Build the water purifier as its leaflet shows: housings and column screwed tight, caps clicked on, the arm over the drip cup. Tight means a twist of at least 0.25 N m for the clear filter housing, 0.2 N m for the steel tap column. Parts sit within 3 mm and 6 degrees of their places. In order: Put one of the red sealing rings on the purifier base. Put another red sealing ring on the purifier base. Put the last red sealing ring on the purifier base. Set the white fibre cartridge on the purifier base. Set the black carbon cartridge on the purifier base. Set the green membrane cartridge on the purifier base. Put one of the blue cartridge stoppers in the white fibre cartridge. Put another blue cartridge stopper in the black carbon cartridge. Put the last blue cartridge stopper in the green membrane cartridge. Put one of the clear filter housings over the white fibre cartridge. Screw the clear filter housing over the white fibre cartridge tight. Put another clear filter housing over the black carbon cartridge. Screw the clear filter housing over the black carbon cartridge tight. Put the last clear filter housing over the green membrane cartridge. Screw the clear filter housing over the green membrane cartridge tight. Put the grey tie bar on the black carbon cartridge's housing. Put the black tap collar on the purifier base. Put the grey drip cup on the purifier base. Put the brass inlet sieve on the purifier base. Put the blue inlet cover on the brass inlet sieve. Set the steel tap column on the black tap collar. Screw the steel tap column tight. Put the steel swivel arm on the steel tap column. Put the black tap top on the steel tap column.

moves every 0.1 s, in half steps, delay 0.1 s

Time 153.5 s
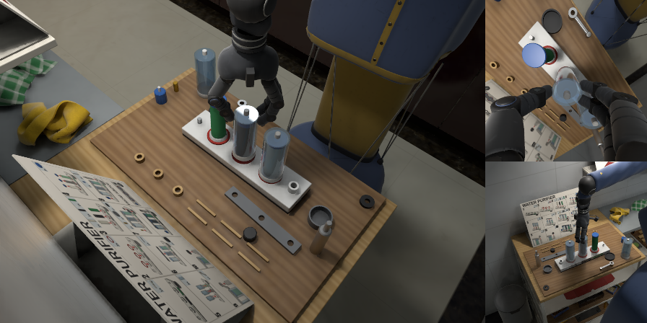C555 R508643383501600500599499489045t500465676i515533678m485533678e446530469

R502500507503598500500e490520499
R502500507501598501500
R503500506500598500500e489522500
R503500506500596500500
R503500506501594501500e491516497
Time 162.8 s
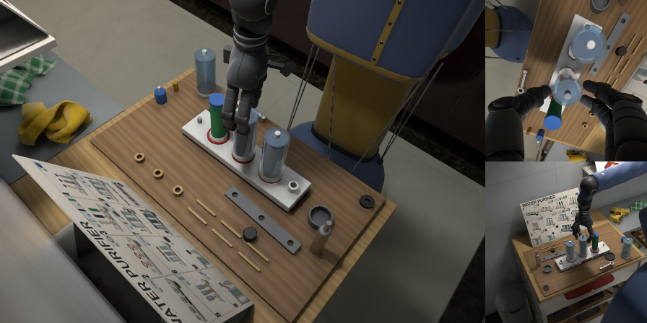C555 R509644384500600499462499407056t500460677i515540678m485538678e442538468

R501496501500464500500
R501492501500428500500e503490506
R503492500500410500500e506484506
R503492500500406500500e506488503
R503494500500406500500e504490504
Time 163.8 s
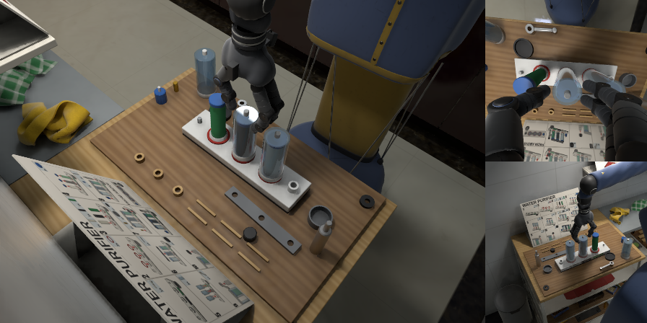C555 R508643384501600500586499450056t500460677i515539678m485539678e445531469

R503498500500406500500
R503498497499406501500e510486498
R503498497499406501500
R504496499500406500500e510486498
R503498500500406500500
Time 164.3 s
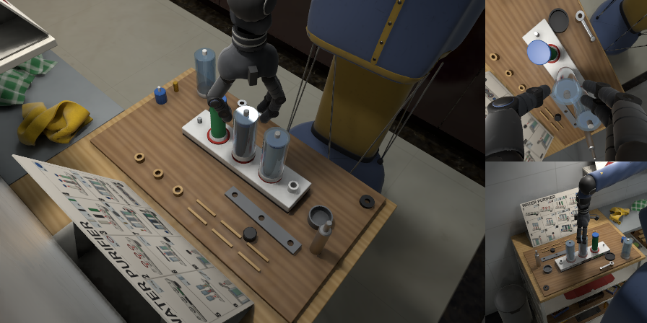C555 R508643384501600501593499536056t500460677i515539678m485539678e448527469

R503498500499406501500e510486501
R504498501499406501500
R506496500500404500500e510484501
R504498501500402500500
R506498500500402500500e509484503
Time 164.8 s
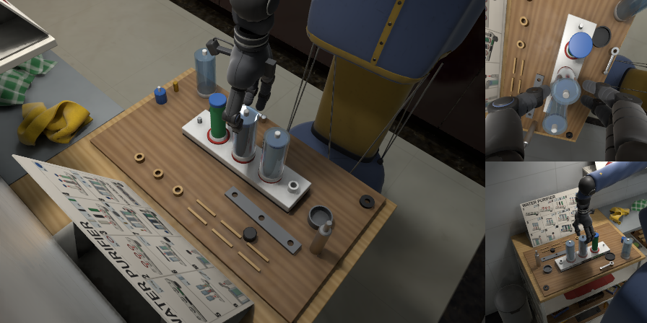C555 R509643384500600501530499595056t500460677i515539678m485539678e451522469

R504496501500402500500
R504496501500402500500e509484506
R504498501500402500500
R504498501499402501500e509484506
R504498501497402500500
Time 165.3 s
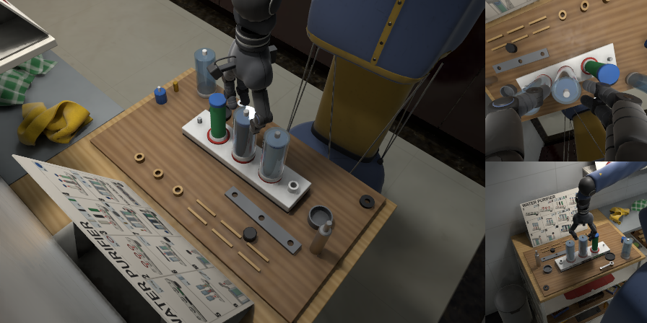C555 R509643384499600501441499581056t500460677i515539678m485539678e455517469

R504496501500402500500e507486507
R501498501500404500500
R503500500500406500500e507488504
R501502501500406500500t500505500i500494500m500495500
R503502503500406500500
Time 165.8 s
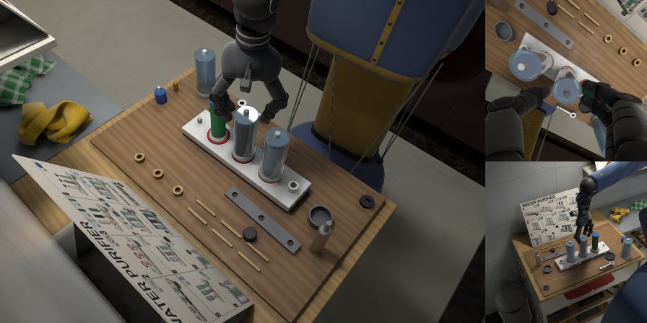C555 R509643384499600500400499503056t500460677i515539678m485539678e458512470

R503502503500416500500t500505500m500495500e507490504
R503500500500450500500t500505500i500499500m500495500
Rt500505499i500495499m500496499
R503498500500498500500t500514496i500487497m500489497
Rt500523492i500480494m500482495
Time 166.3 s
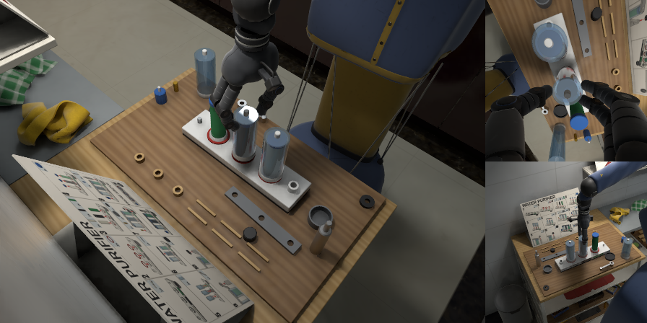C555 R509644384500600500411499455047t500465677i515535678m485534678e459511471

Rt500524492i500479494m500481495
R503498500500510500500t500525492i500479494m500481495
R503498500500544500500
R504498499500576500500e486516497
R504498499500592500500
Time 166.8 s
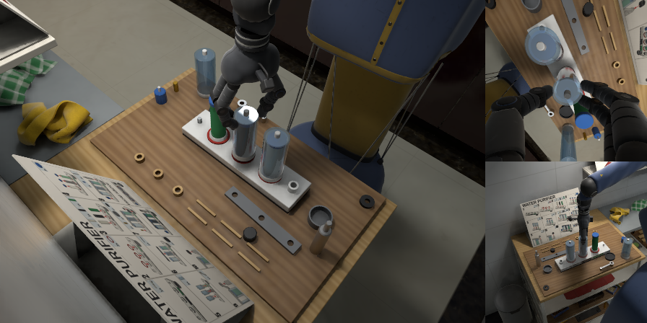C555 R509644384500600500401499484045t500466676i515534678m485533678e458512470

R503498500500594500500
R501498499500596500500e487520496
R501498499500596500500
R503498500501598501500
R500498500501598501500e486520495
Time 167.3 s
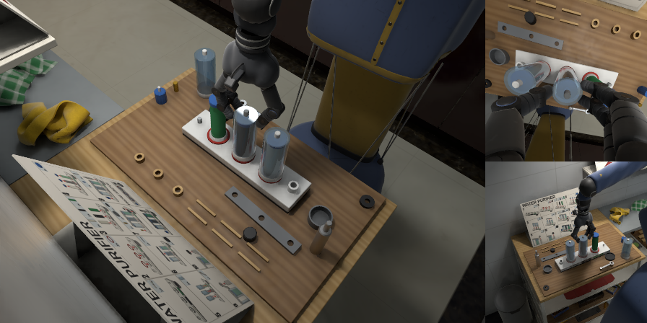C555 R509644384499600500427499568045t500466676i515534678m485533678e454518469

R500498500500598500500
R501498501499598501500e487518499
R500498503501598501500
R500498503501598501500e489520497
R500498503500598500500
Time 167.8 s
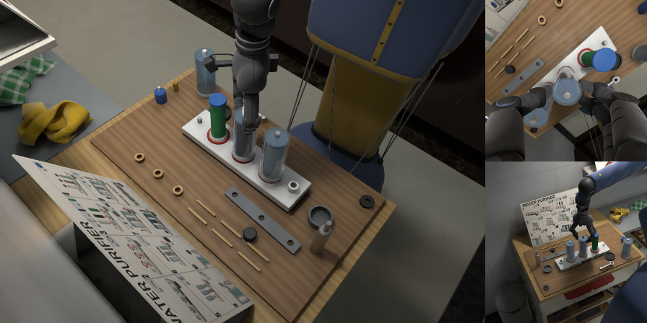C555 R509644383499600501511499599045t500465676i515534678m485533678e451522468

R500498503500598500500e486520500
R500498503501598501500
R501498504501596501500
R500498506500594500500e487520502
R500498506501594499500
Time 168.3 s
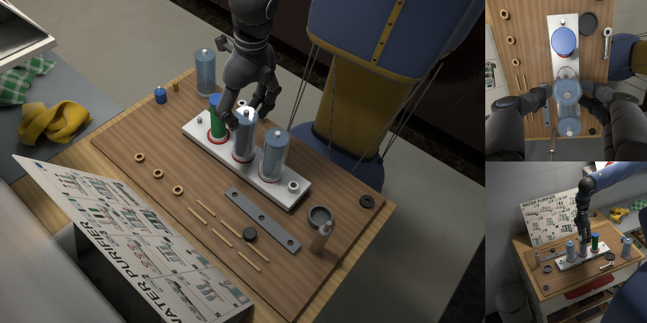C555 R508644383500600501585500552045t500466676i515534678m485533678e448527468

R502498507501594499500e487522502
R503498506501594501500
R503498506501594501500e490516502
R503498506501594499500
R504498507501594499500e487520502
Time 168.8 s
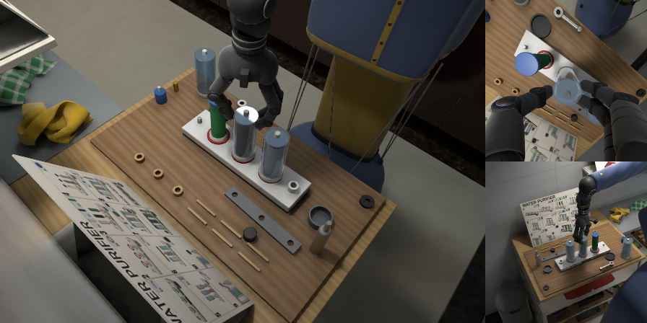C555 R508644384501600500594499466045t500466676i515534678m485533678e445532469

R504498507500594500500e489520500
R506498506500594500500e490518502
R506498506501592499500e490518502
R506498506501592499500e492518500
R506498503500594500500t500522493i500482496m500483496e492518500
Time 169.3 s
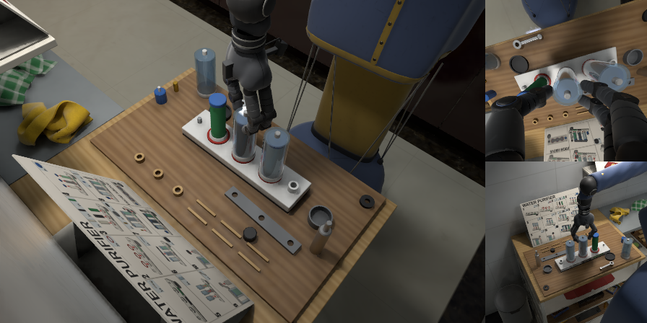C555 R508644384501600500533499406045t500466676i515534678m485533678e443535469

R506498503500594500500t500510497i500492498m500492498
R506498503500594500500t500499500i500501500m500501500e491518497
R506500503500580500500t500498500i500501500m500502500
R504500501500542500500t500497500i500502500m500502500
R504498501500512500500t500496500i500503500m500503500
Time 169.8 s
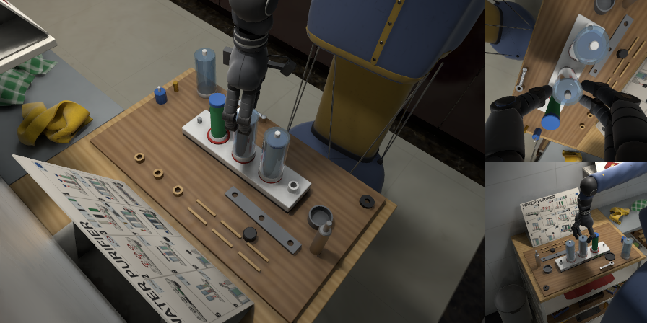C555 R509645384500600499462499407050t500464676i515537678m485536678e442539468

hold
R503498500i500503500m500502500
R503496500500484500500i500501500
R503494500500448500500t500499500e503492506
R503492500500418500500
